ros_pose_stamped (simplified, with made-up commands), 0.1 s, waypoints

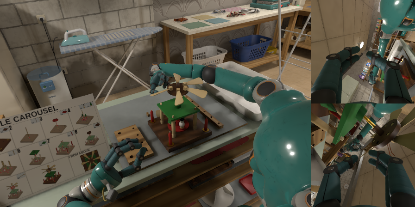R 531 -299 212, -30 95 5, -62 -24 75, 25, tips 0 -21 145, 12 21 146, -12 21 147. L 498 107 253, -66 -62 42, -39 -19 -90, 15, tips 0 17 146, 12 -16 146, -12 -16 146. Base. Camera 324 489 671, 23 -80 -55, -97 -23 -8
right_pose: {position: {x: 0.5310, y: -0.2991, z: 0.2124}, orientation: {x: -0.341, y: 0.598, z: 0.710, w: 0.150}}
right_gripper: {position: 0.0246}
right_thumb: {thumb_x: 0.0000, thumb_y: -0.0211, thumb_z: 0.1452}
right_index: {index_x: 0.0115, index_y: 0.0207, index_z: 0.1465}
right_middle: {middle_x: -0.0115, middle_y: 0.0205, middle_z: 0.1466}
left_pose: {position: {x: 0.4976, y: 0.1072, z: 0.2528}, orientation: {x: -0.182, y: -0.506, z: 0.751, w: 0.383}}
left_gripper: {position: 0.0153}
left_thumb: {thumb_x: 0.0000, thumb_y: 0.0166, thumb_z: 0.1456}
left_index: {index_x: 0.0115, index_y: -0.0155, index_z: 0.1465}
left_middle: {middle_x: -0.0115, middle_y: -0.0160, middle_z: 0.1464}
base: {forward: 0.0000, left: 0.0000, turn_left: 0.000}

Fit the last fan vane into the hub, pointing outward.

right_pose: {position: {x: 0.5333, y: -0.3149, z: 0.2056}, orientation: {x: -0.438, y: 0.598, z: 0.631, w: 0.230}}
right_gripper: {position: 0.0236}
right_thumb: {thumb_x: 0.0000, thumb_y: -0.0212, thumb_z: 0.1452}
right_index: {index_x: 0.0115, index_y: 0.0208, index_z: 0.1464}
right_middle: {middle_x: -0.0115, middle_y: 0.0201, middle_z: 0.1466}
left_pose: {position: {x: 0.4977, y: 0.1071, z: 0.2531}, orientation: {x: -0.183, y: -0.507, z: 0.750, w: 0.383}}
left_gripper: {position: 0.0148}
left_thumb: {thumb_x: 0.0000, thumb_y: 0.0157, thumb_z: 0.1444}
left_index: {index_x: 0.0115, index_y: -0.0159, index_z: 0.1466}
left_middle: {middle_x: -0.0115, middle_y: -0.0161, middle_z: 0.1463}
base: {forward: 0.0005, left: 0.0005, turn_left: 0.000}
